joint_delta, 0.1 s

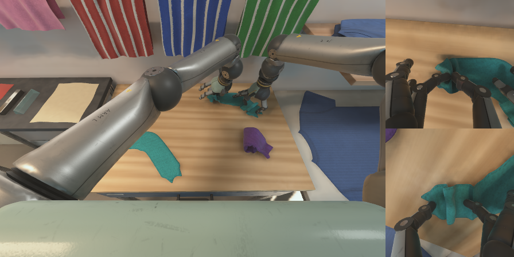R joints 100 35 -121 75 -68 13 91, 619 -303 819, 0 -1 -100, 77 64 0, 54, tips 0 -37 145, 23 103 129, 0 35 147, -23 103 129. L joints 82 -22 -81 26 -75 -35 -136, 682 -119 850, 40 10 -91, 6 -99 -8, 0, tips 0 11 144, 23 -77 145, 0 -6 143, -23 -77 145. Torso joints 678. Base. Head 0 57. Camera 125 -2 1390, 54 0 -84, 0 -100 0

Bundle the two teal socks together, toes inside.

R495498499495502500498502t500500500i500500500m500501500r500500500 L500497500494502501496500t500489494i500501500m500513494r500499500 B500500500 E500499
